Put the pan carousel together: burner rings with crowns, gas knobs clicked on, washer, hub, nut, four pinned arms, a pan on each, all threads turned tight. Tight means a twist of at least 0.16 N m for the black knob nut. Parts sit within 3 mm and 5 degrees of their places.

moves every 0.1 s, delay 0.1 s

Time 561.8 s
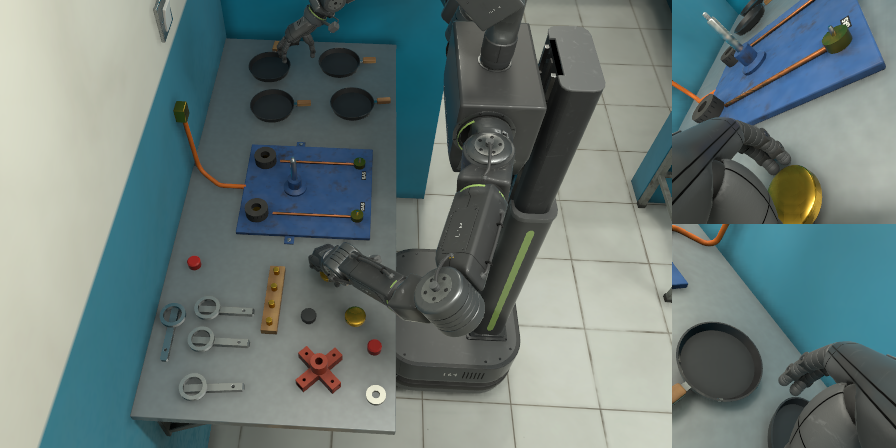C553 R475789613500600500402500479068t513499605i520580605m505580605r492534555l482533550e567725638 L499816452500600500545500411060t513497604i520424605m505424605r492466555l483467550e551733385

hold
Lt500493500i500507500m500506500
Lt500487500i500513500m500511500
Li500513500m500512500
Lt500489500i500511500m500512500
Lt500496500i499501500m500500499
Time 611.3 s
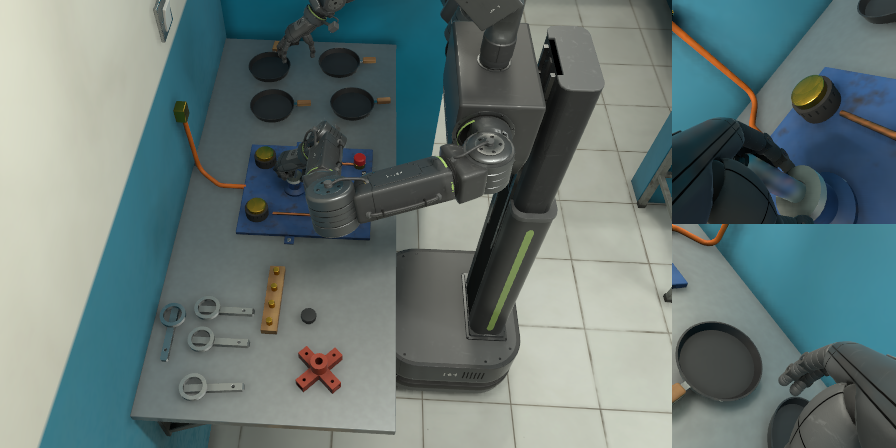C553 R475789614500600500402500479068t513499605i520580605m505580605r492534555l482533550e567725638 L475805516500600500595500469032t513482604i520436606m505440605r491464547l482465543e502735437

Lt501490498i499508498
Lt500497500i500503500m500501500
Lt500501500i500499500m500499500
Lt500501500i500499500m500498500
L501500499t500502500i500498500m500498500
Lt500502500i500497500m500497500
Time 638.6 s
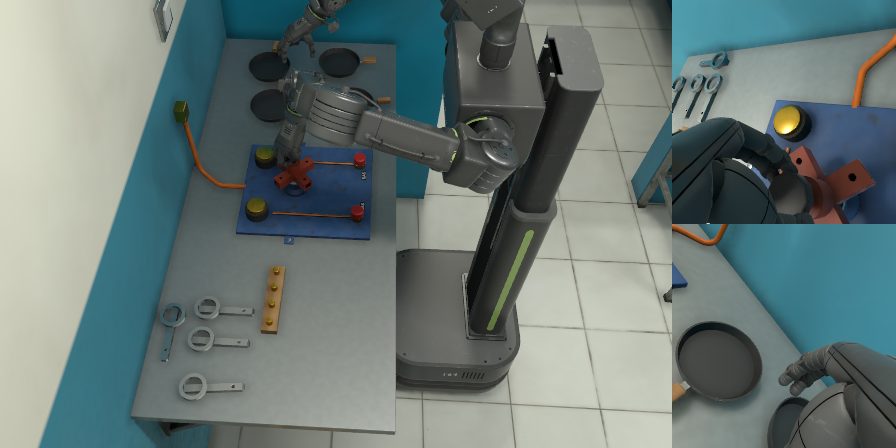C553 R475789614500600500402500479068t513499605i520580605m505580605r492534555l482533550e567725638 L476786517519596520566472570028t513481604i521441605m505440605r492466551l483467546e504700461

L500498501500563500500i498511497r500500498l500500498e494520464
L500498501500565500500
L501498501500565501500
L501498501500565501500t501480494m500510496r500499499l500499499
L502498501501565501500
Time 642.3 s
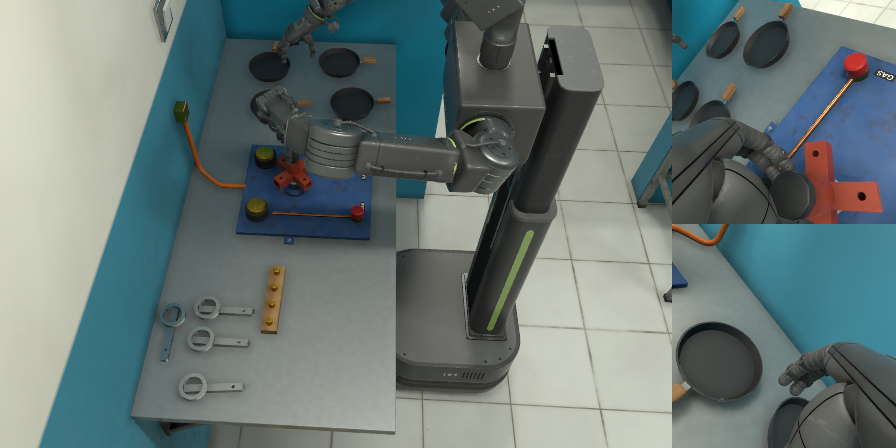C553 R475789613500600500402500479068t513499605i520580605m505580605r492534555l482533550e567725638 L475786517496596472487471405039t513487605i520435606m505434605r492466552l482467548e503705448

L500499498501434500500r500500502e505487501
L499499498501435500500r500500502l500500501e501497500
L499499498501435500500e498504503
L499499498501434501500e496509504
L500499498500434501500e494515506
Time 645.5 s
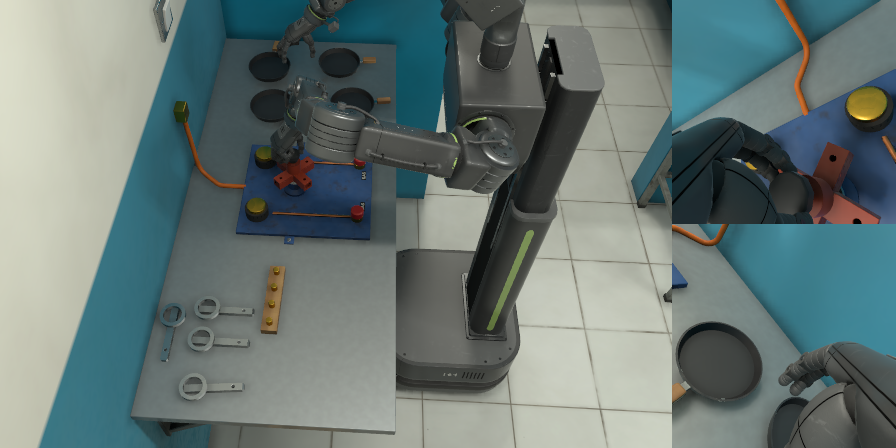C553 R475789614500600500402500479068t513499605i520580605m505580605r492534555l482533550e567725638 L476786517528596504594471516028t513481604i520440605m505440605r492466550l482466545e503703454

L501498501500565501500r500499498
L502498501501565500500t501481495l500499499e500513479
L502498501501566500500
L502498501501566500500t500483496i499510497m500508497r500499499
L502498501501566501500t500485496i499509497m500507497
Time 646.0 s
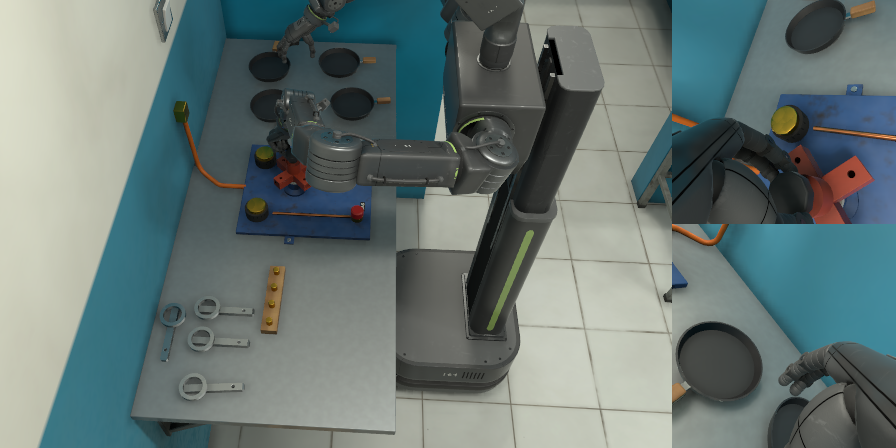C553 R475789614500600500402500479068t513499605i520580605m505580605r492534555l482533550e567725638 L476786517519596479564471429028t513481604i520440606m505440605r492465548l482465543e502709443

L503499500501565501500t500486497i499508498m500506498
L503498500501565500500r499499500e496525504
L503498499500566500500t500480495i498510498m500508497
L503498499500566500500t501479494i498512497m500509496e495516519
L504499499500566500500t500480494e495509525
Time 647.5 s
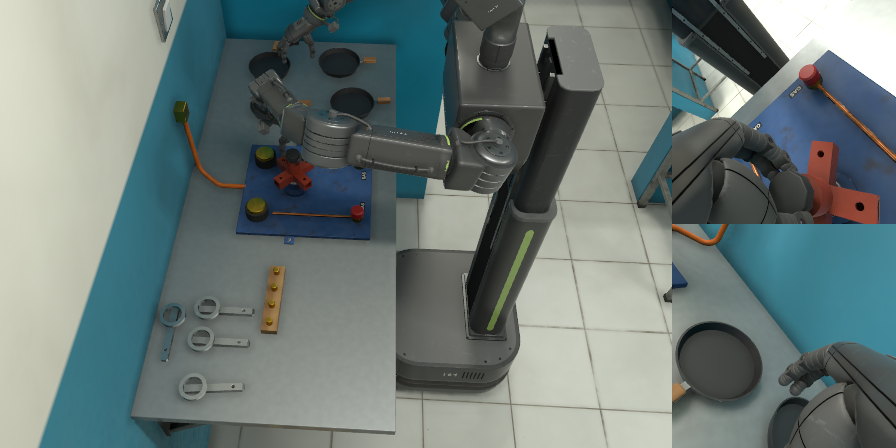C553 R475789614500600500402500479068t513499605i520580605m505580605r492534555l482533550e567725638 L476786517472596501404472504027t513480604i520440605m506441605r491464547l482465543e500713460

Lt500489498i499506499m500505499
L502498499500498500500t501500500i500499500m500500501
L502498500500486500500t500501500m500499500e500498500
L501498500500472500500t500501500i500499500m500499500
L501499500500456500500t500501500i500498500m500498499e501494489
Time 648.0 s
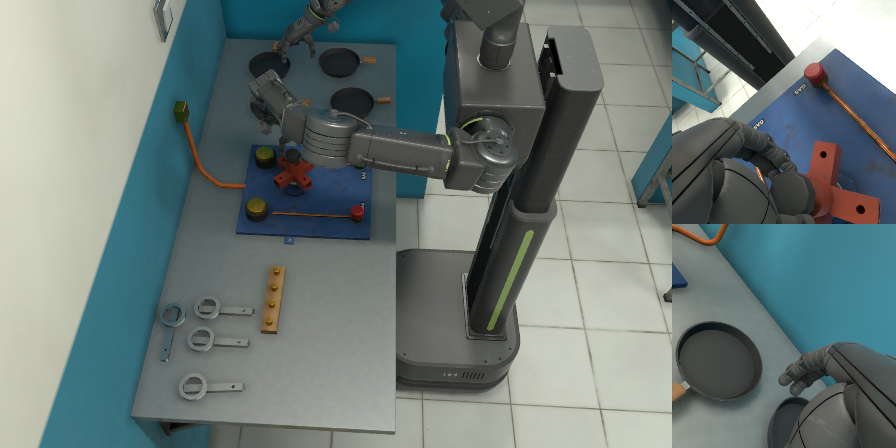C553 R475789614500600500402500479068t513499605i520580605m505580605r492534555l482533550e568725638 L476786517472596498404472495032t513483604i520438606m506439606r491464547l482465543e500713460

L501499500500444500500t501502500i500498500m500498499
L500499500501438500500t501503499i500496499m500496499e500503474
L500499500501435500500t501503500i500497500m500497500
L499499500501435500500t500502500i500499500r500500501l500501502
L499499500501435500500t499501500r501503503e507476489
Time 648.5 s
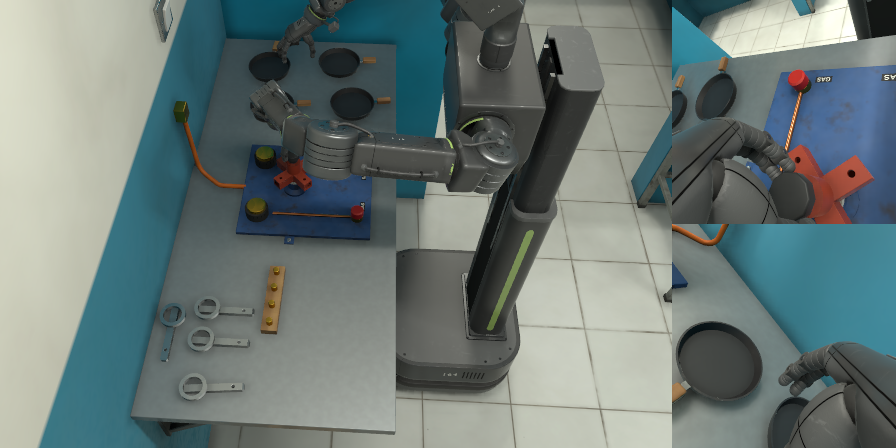C553 R475789613500600500402500479068t513499605i520580605m505580605r492534555l482533550e567725638 L476786517483596477443471423039t514486604i520434605m506435605r491464547l482465543e501711451

L499499500501435500500t499500500r500502505l501502505
L499499499501435500500r500501503l500500503e509470501
L499499499501434500500r500500502l500500503e508477502
L500499498501435500500r500500502l500500501e505486503
L500499498501435500500l500500501e502494502
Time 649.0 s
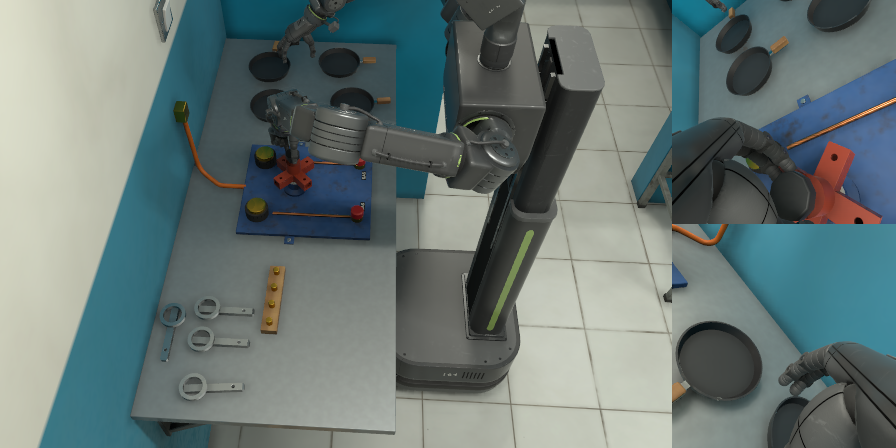C553 R475789614500600500402500479068t513499605i520580605m505580605r492534555l482533550e567725638 L475786517510596473535471411039t513487604i520435605m506434605r492466552l481466548e504700449

L500499498501435500500r500500502l500500501e498506499
L499499498501434501500r500500502e496510502
L499499498500434501500e493517505
L499499498500434501500l501501501e492520509
L501499497500434501500r500500501
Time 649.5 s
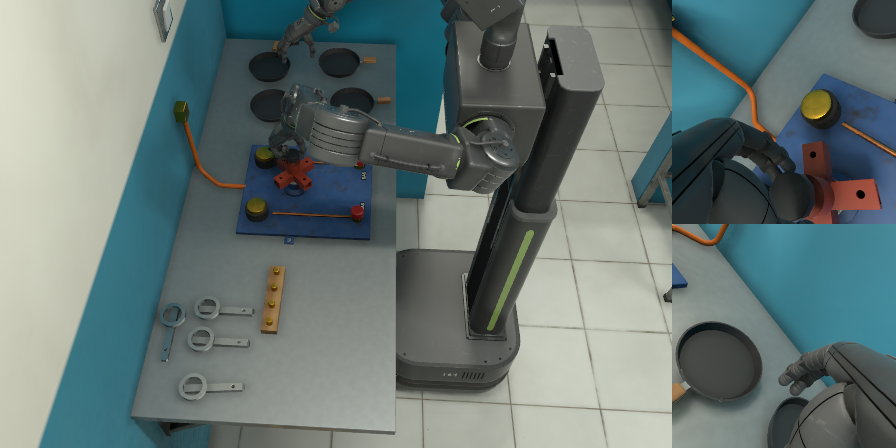C553 R475789614500600500402500479068t513499605i520580605m505580605r492534555l482533550e567725638 L476786517528596494594472481039t513486604i520435605m506434605r492466555l481466549e504700449

L501500497500434501500e497505525
L502500497500435501500e500498529
L503499498500443500500e501497528
L503499498499454500500e503493526
L502499498499472500500
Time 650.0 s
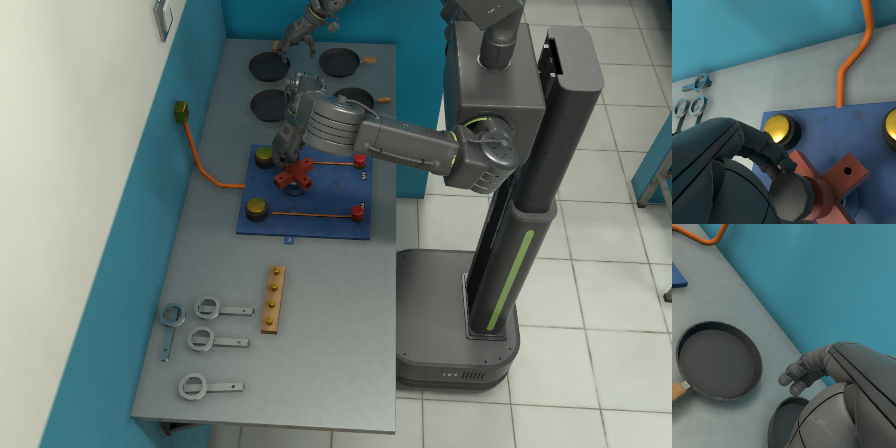C553 R475789614500600500402500479068t513499605i520580605m505580605r492534555l482533550e567725638 L476786517520596519569472566039t513486604i520435605m506434605r492467556l482467550e503703458

L501499498500487500500
hold
hold
hold
Lt500498500i499503500m499503500
Lt500495500i499506500m499505500
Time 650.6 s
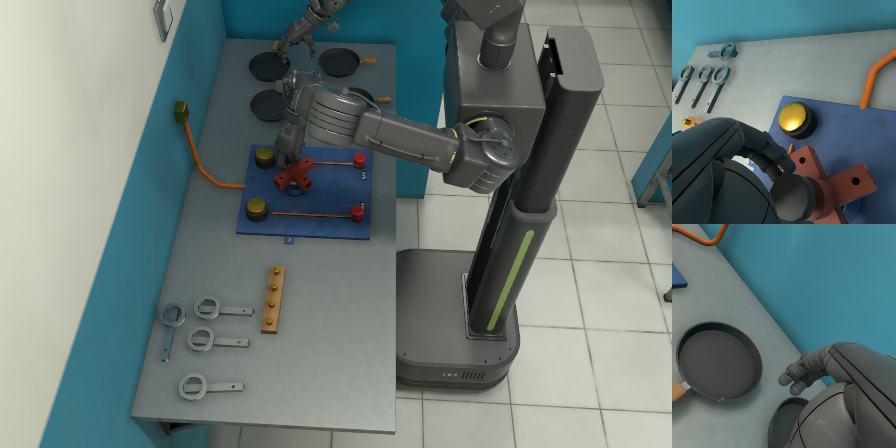C553 R475789613500600500402500479068t513499605i520580605m505580605r492534555l482533550e567725638 L475786517516596522556473578039t513486604i520435605m506434605r492467556l482467550e503701462

Lm500505500
Lt500496500i500505500m500505500
Lt500498500i500503499m500502499
Lt500489498i500506498m500505498r500499498l500500499
Lt501480495i499510497m500509496r500500497l500500498
Lt502478494i499511498m500510497
L501499499500502500500t502478494i498512498m499511497r500500498l501500498
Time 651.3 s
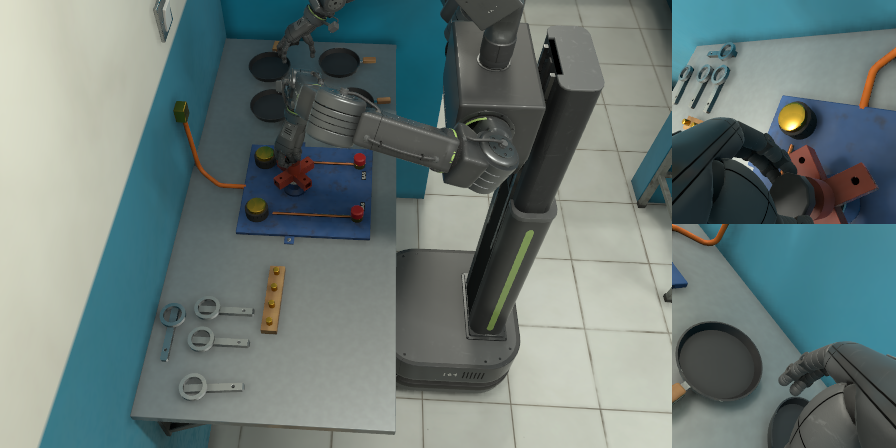C553 R475789614500600500402500479068t513499605i520580605m505580605r492534555l482533550e567725638 L475786517516596522557472578030t513482604i520440605m505439605r492466554l482467549e503701462

L501499499500513500500r500500498l501499498e501497499
L500499500500528500500r500500498
L500499500500544500500i499512497r500500498l500500498
L500499501500556500500e497508474
L500499501500562500500r500500498l500500498e495518466
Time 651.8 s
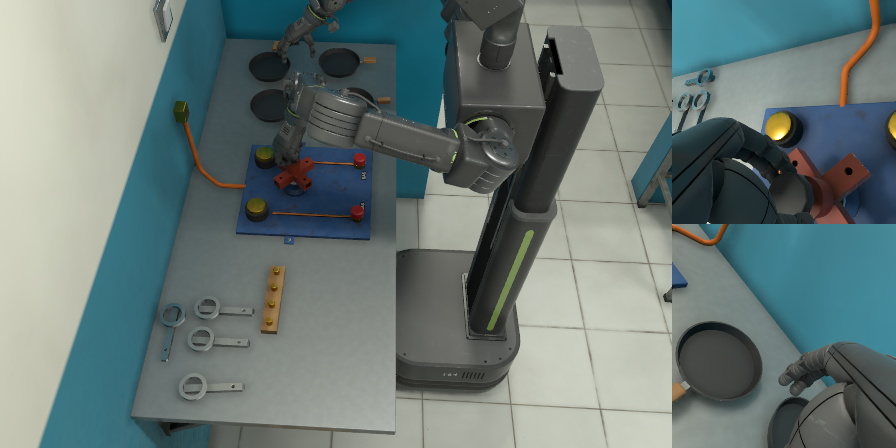C553 R475789614500600500402500479068t513499605i520580605m505580605r492534555l482533550e567725638 L476786517523596516576472558028t514481604i519440606m504440605r492466551l483466546e503701459

L500499501501565501500
L501499501501565501500
L502498501500565501500t500479494r500499498l500499499
L502499501500565500500
L502498501500566500500
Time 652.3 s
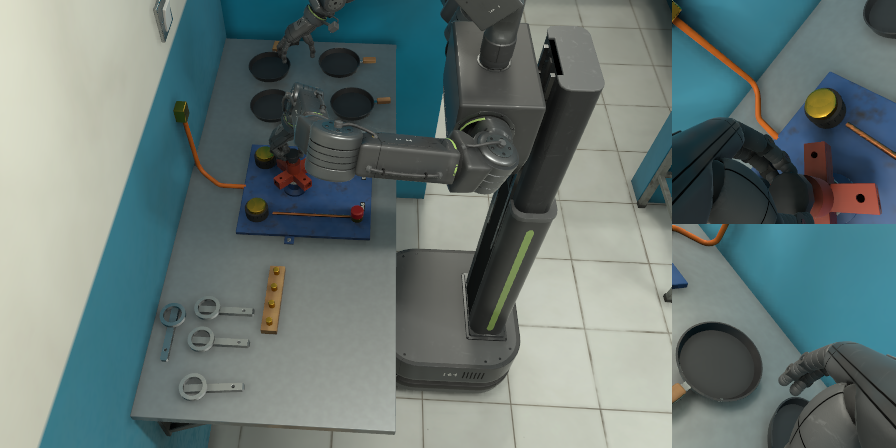C553 R475789613500600500402500479068t513499605i520580605m505580605r492534555l482533550e567725638 L476786517527596490591472469028t514481604i520440605m504440605r492466549l482466544e502707446

L502499500501566500500
L502499500501565500500
L503498500501565500500m501510496r500499499l500499499e497524498
L503499500501566500500
L503499499501566500500e496519511
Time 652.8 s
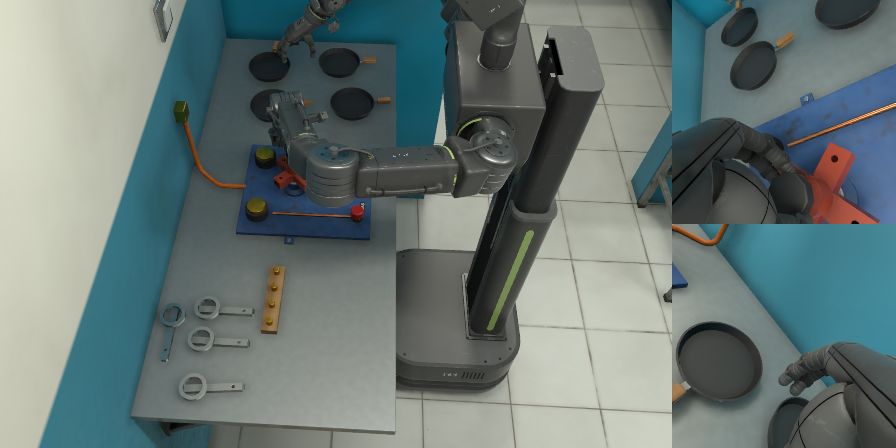C553 R475789613500600500402500479068t513499605i520580605m505580605r492534555l482533550e568725638 L476786517507596472522471407028t513481604i520440605m505440605r492465548l482465543e501717440

L503498499501566500500
L503498498500566500500t500481495m499509497r499499500e496506523
L503499498500566499500e497492530
L503499498500566499500e498481536
L503498498500565499500e500475539
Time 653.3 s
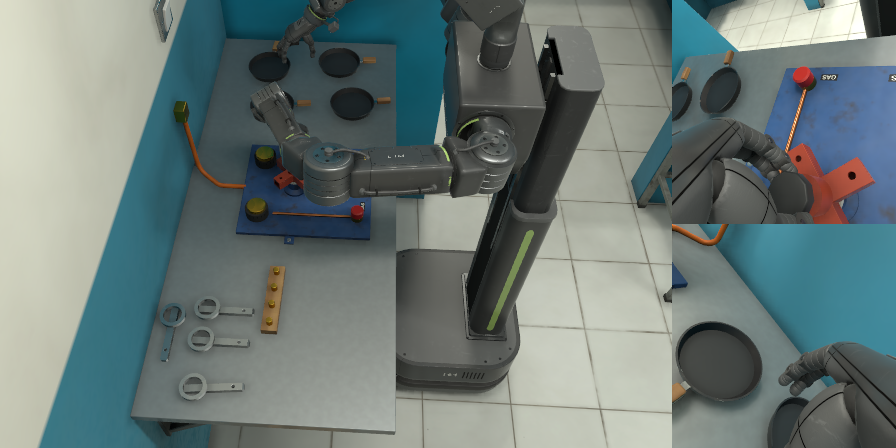C553 R475789614500600500402500479068t513499605i520580605m505580605r492534555l482533550e567725638 L476786517480596480432472432028t513481604i520441605m505440605r491464547l482464543e500722448

L502498498500557499500e502476536
L502498498499546500500
L502498498499529500500
hold
hold
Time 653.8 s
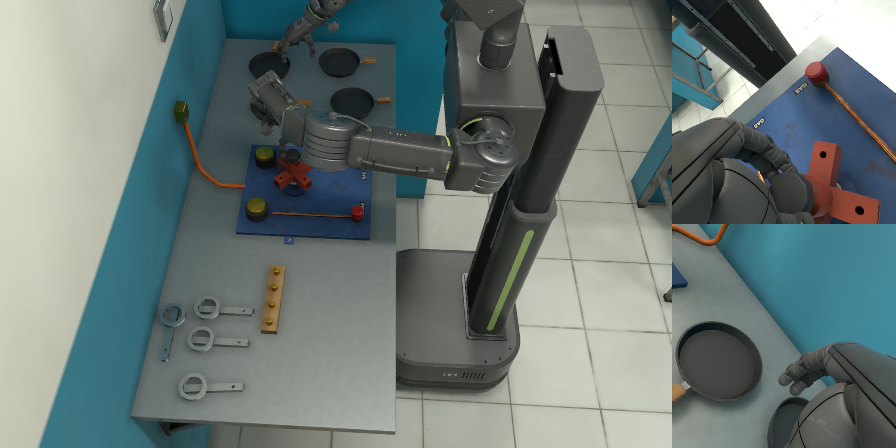C553 R475789614500600500402500479068t513499605i520580605m505580605r492534555l482533550e567725638 L476786517472596500404472501028t514481604i520440605m505441605r491464547l482464543e500714459

hold
hold
Lt500490498i499506499m500505499
L501498499500497500500t500499500i500501500m500501500
L501498500500486500500t500501500i500499500m500499500e500499499
L501499500500472500500t500501500i500499500m500498500
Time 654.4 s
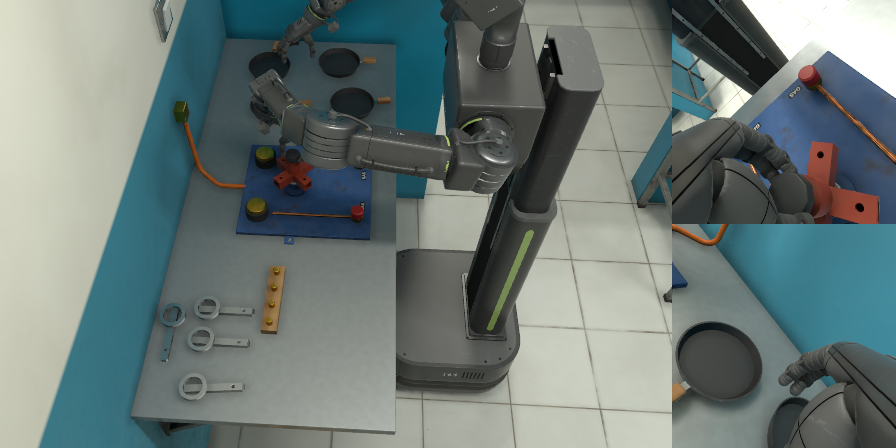C553 R475789614500600500402500479068t513499605i520580605m505580605r492534555l482533550e568725638 L476786517472596501404472504029t514482604i520440606m505440606r491464547l482464543e500714460

L501499501500456500500t500502500i500498500e501494489
L500499500501444500500t500502500i500498500m500498500
L500499500501437500500t500504500i500496500m500497500e501500474
L500499500501435500500t500502500i500497500
L500499500501434500500r500500501l500501501
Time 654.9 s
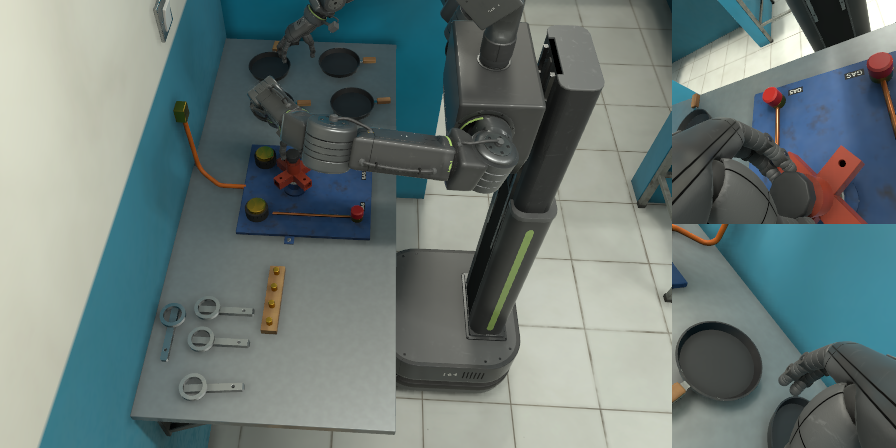C553 R475789614500600500402500479068t513499605i520580605m505580605r492534555l482533550e567725638 L476786517477596483423471443036t513485604i520436606m505437606r491464547l482464543e500712454

L499499500501434500500i500500499m500499499r500502505l501502503
L499499500501434500500r500501504l501502505
L499499499501434500500t499500500r501503504l500501503e509470502
L500499499501435500500r500502503l501502503e508475504
L500499498501435500500r500501503l500501502e505485503
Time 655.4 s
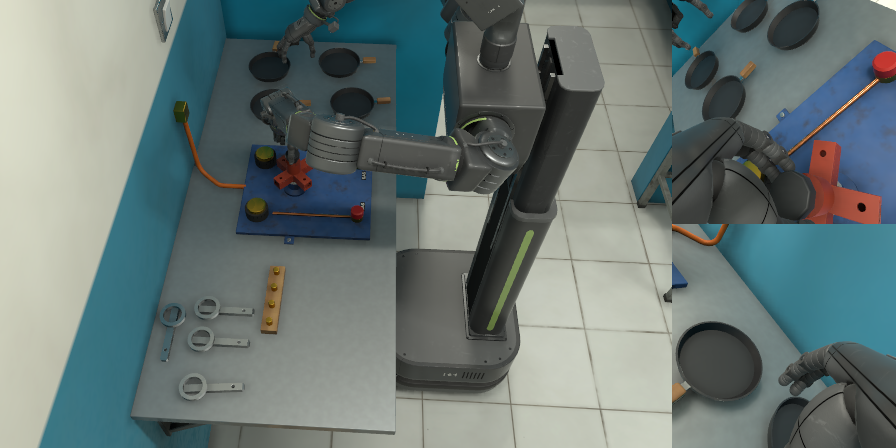C553 R475789614500600500402500479068t513499605i520580605m505580605r492534555l482533550e568725638 L475786517502596471508471405039t513486604i520435605m505435605r491466551l482467547e503703448

L500499498501434500500e501497500
L499499498501434501500l500500501e498504502
L499499498501433501500r500499501l500500501e496510504
L499499498500433501500e494516506
L500500497500433501500r500499501l500500501e493518509
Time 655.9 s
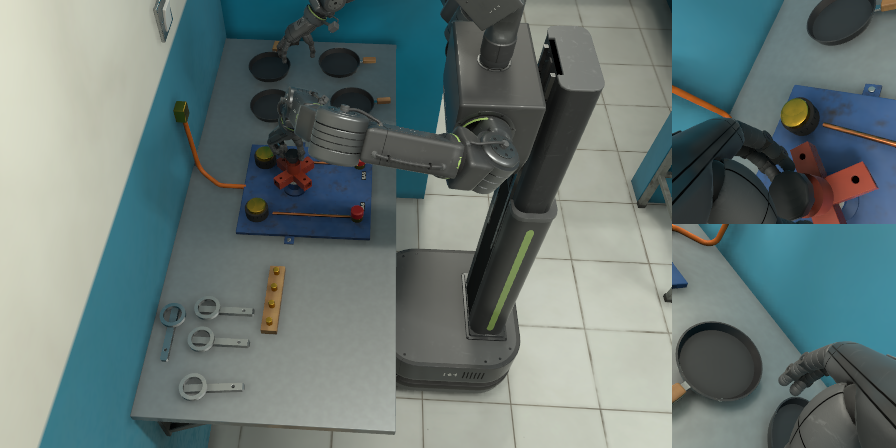C553 R475789613500600500402500479068t513499605i520580605m505580605r492534555l482533550e567725638 L476786517525596487585472456039t512486604i520435605m505435605r492467554l482468549e504700449

L500499497500434501500r500500501
L501500497500434501500
L502500497500435500500e499499529
L503500498500443500500e502493530
L503499498499454500500e504490528
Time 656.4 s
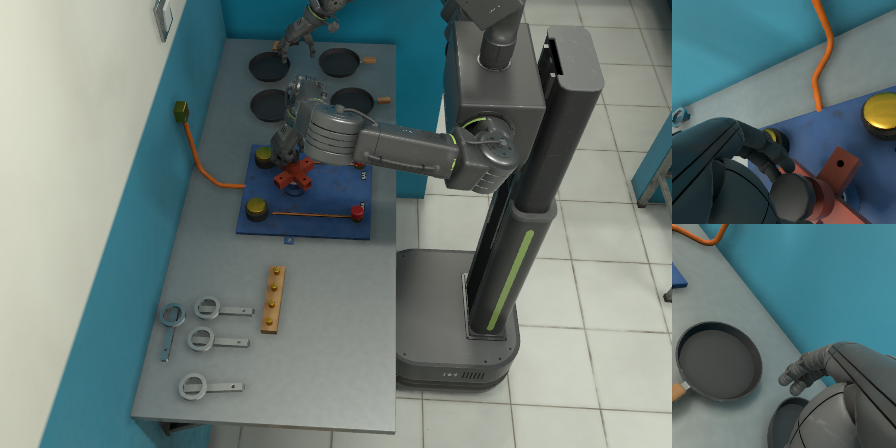C553 R475789614500600500402500479068t513499605i520580605m505580605r492534555l482533550e567725638 L475786517524596514582472550039t512486604i520435605m505435605r492466556l482468550e502705455

L502499498499471500500
hold
hold
hold
hold
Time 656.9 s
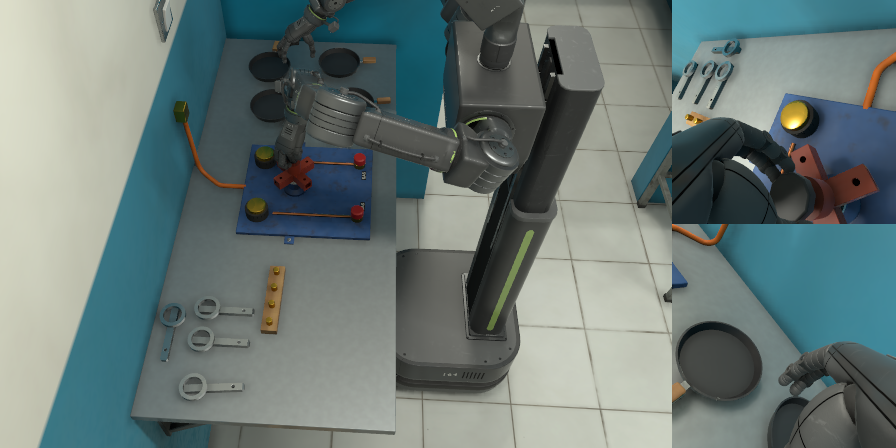C553 R475789614500600500402500479068t513499605i520580605m505580605r492534555l482533550e567725638 L475786517516596522554473580039t512486604i520435605m505435605r492466556l482468550e503702462

Lt500497500i500502500m501502500
Lt500495500i500505500m501505500
hold
Lt500495500i500504500m500505500
Lt500497499i499500500m500501499
Lt501488497i499504499m499505498r500500498l501499499
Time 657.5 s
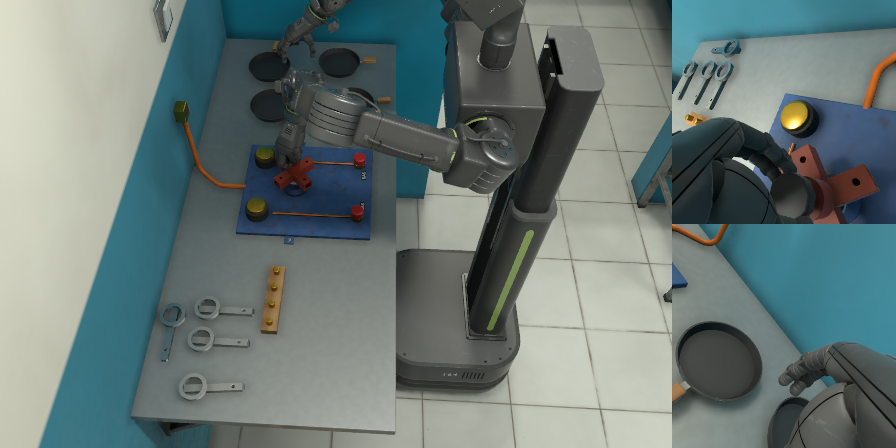C553 R475789614500600500402500479068t513499605i520580605m505580605r492534555l482533550e567725638 L475786517516596522554473580032t512483605i520438605m506438605r492466556l482468550e503702462

Lt502480494i499508498m499509497l501500498
Lt502478494i499510498m499510497r500500497
L501499499500502500500i499510498m500511497l501500498
L501499499500513500500i499510498r500500498l501500498
L500499499501528500500t502479494r500500498e501496492
L500499500501545500500r500500498l500500498
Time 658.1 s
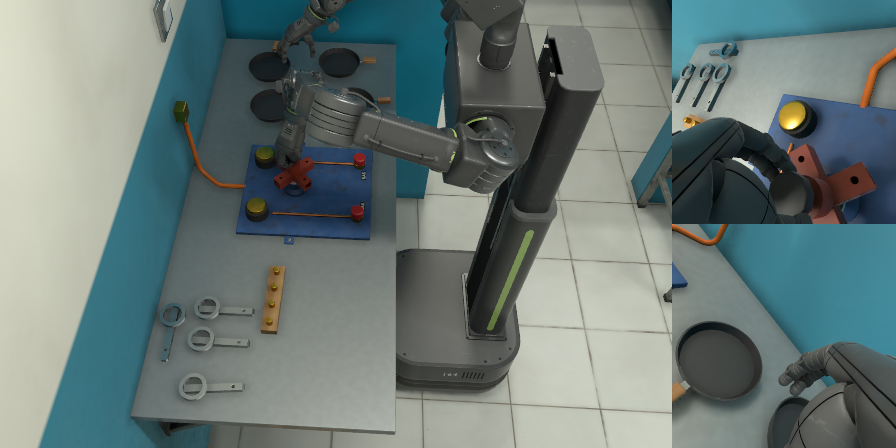C553 R475789614500600500402500479068t513499605i520580605m505580605r492534555l482533550e567725638 L476786517517596521558473577029t513481604i520439605m505439605r492466552l483467547e503702462

L500499500500557500500e499502476
L500498501500563501500r500500498l500500498e497511469
L500498501500565501500
L500499501500565500500
L501499501500565500500t501479494r500499498l500499499e500509476
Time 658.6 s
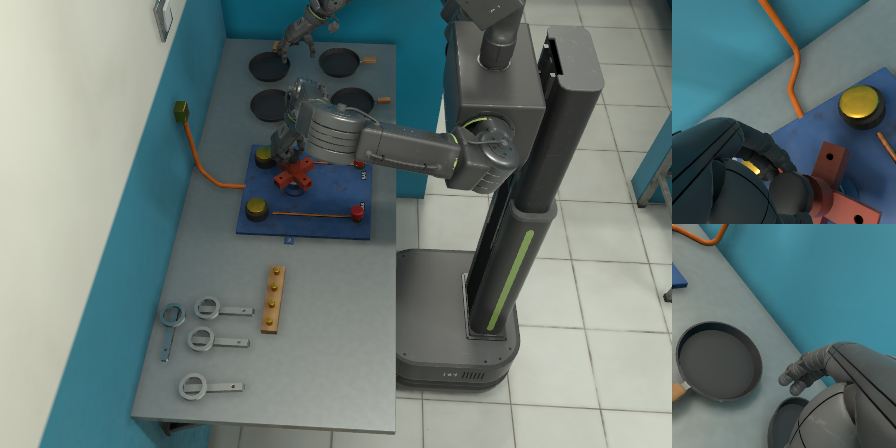C553 R475789613500600500402500479068t513499605i520580605m505580605r492534555l482533550e567725638 L476786517528596502596472509029t513481604i520439605m505439605r492467550l482467545e503704451

L502499501501566500500
L502498501501566500500
L502499501501566500500
L502498501501566500500
L503498500501566500500e496526497
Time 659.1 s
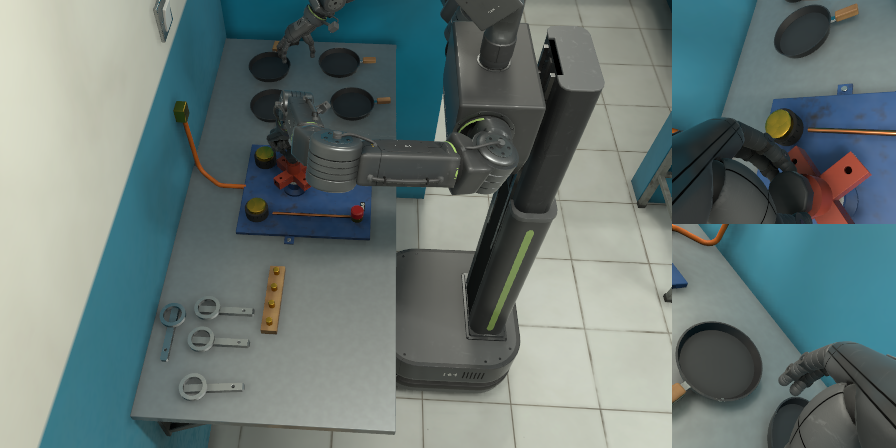C553 R475789613500600500402500479068t513499605i520580605m505580605r492534555l482533550e567725638 L476786517517596477557471423028t513480604i520440605m505440605r492466548l482466544e502710442

L503498500501566500500
L503499500501566500500
L503499499501566500500e495518517
L504499499501567499500e495512524
L504499499500567499500t499480494i499510498r500499499l500499499e496497531
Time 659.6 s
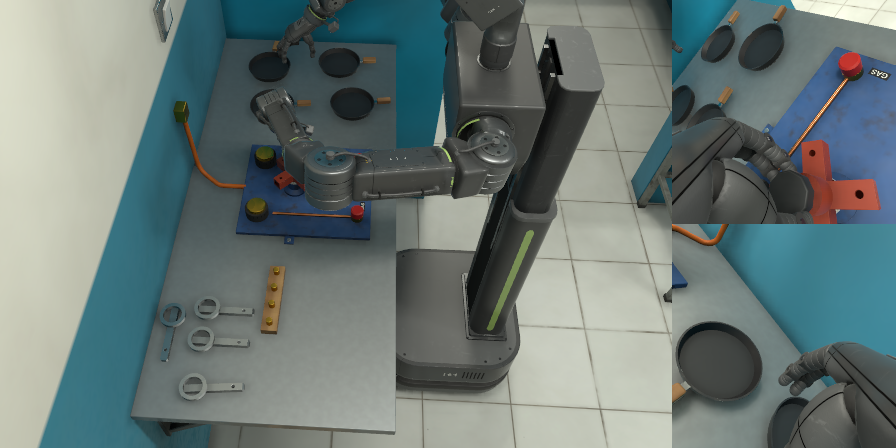C553 R475789613500600500402500479068t513499605i520580605m505580605r492534555l482533550e568725638 L476786517490596474465472411028t514480604i520439605m505440605r492466548l482466544e500721443

L504499498500567499500e498486534
L503498498500565500500e500476537
L503498498500557499500e502477534
L503498498499546499500r499499500e503481529
L503498498499529499500
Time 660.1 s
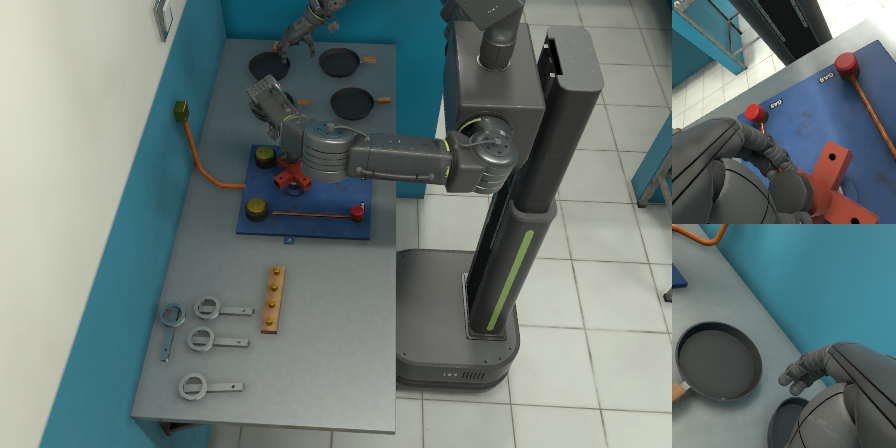C553 R475789614500600500402500479068t513499605i520580605m505580605r492534555l482533550e567725638 L475786517472596495406472480027t513480604i521440605m505440605r492465547l482465543e500716456

hold
hold
hold
hold
Lt500490498i499505499m500505498
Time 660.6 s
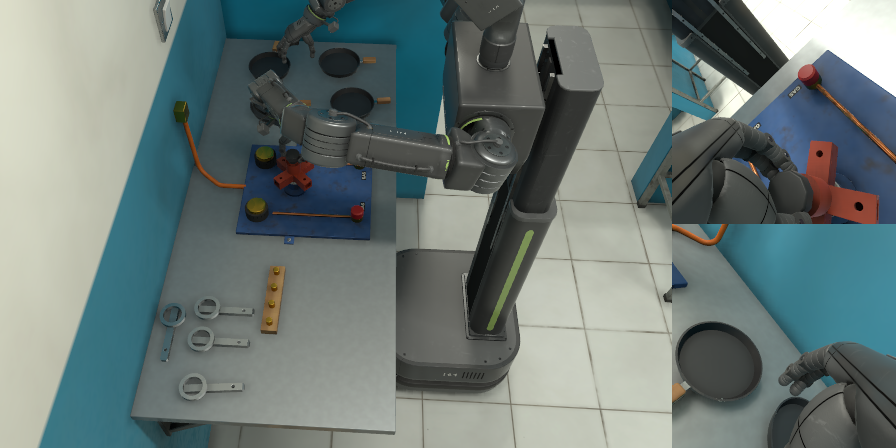C553 R475789614500600500402500479068t513499605i520580605m505580605r492534555l482533550e568725638 L475786517472596501404472504028t512480604i521440605m505440605r491464547l482465543e500713460

L503498499499497500500t501500500i500501500m500501500
L503498500500486500500t500501500i500499500m500499500
L502498500500472500500t500501500i500498500m500498500e500497495
L501499501500455500500t500501500i500498500m500498500
L500499500500443500500t500501500i500497500m500498500e500499481
L500499500500436500500t501502500i500497500m500498500e500503474
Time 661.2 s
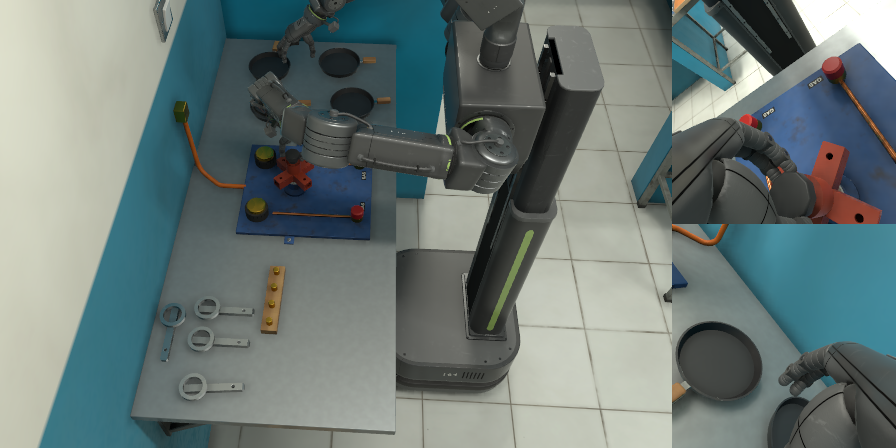C553 R475789614500600500402500479068t513499605i520580605m505580605r492534555l482533550e568725638 L476786517473596493407472476034t512483604i521437605m506437605r491464547l482465543e500712458

L500499500501434500500i500499500
L500499500501433500500t501502500r500500501l500500501e505485481
L499499500501433500500r500501504l500501504
L499499500501433500500t500501500i499500500r500501503e508472497
L499499499501433500500r500501505l500501502e508475498
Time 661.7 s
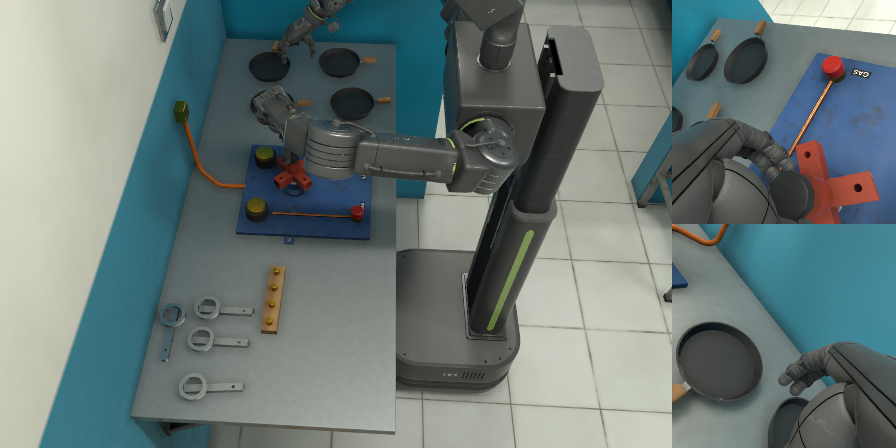C553 R475789613500600500402500479068t513499605i520580605m505580605r492534555l482533550e568725638 L476786517491596473471471409037t513486604i521435605m506435606r491465549l482466544e502707449

L499499498501434500500r500501504l501502503e506482499
L499499498501434500500r500501504l501501503e503491499
L499499498501433500500e501498500
L500499498501432501500e499502504
L500499498500432501500r500500501l500500501e496509506
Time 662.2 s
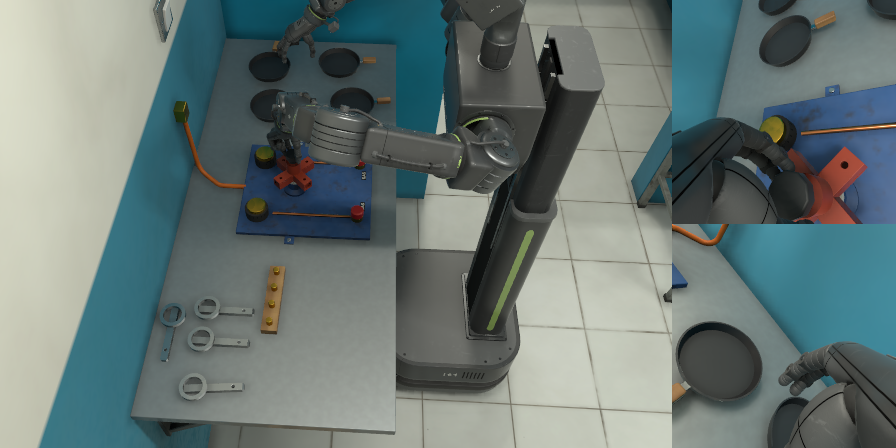C553 R475789614500600500402500479068t513499605i520580605m505580605r492534555l482533550e567725638 L476786517519596478563471428038t513486604i520435605m506435606r491466555l482468549e504700448

L500499498500433501500e493517507
L500499497500433501500e493518510
L500500497500433501500e495511520
L501500497500433501500e498501528
L502500497500434500500e500497531
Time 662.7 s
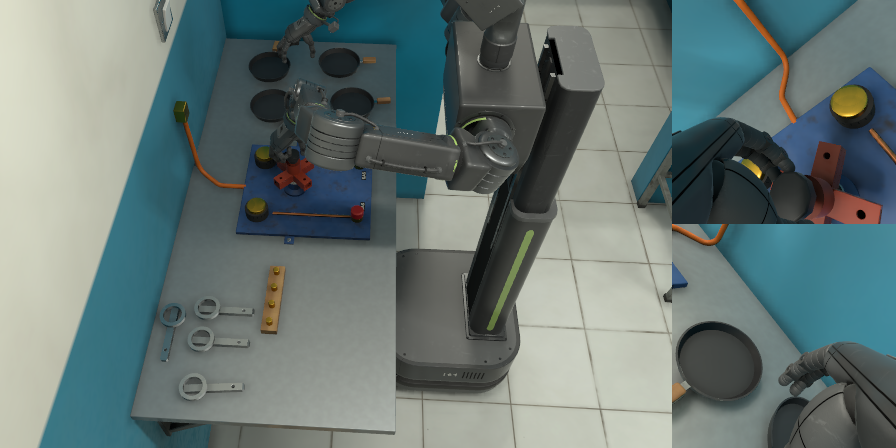C553 R475789613500600500402500479068t513499605i520580605m505580605r492534555l482533550e567725638 L475786517527596505594472518038t513486604i520435605m506435606r491466556l482468550e502704452

L503499498500442500500e503492531
L503499498499453500500
L502499498499471500500
L501499498
L501499499500496500500
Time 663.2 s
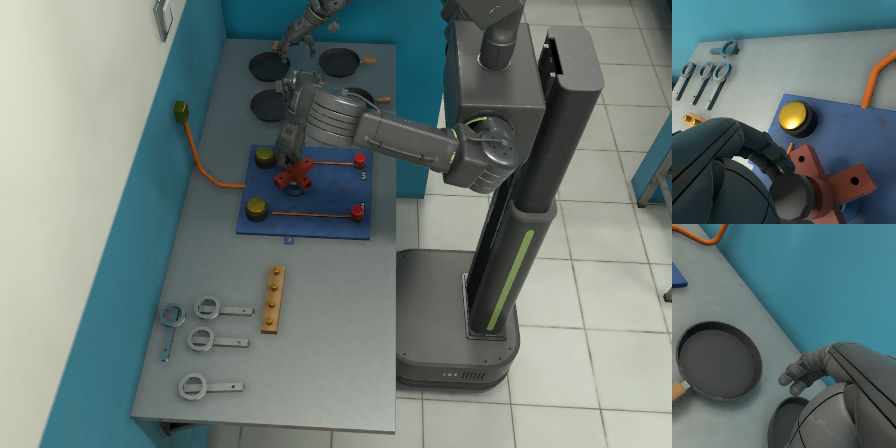C553 R475789614500600500402500479068t513499605i520580605m505580605r492534555l482533550e567725638 L476786517515596523552473581038t513486604i520435605m506435606r491466556l482468550e503702462

L501499499
hold
Lt500497500i500502500m500503500
Lt500495500i500505500m500506500
hold
Lt500496500i500505500m500501499
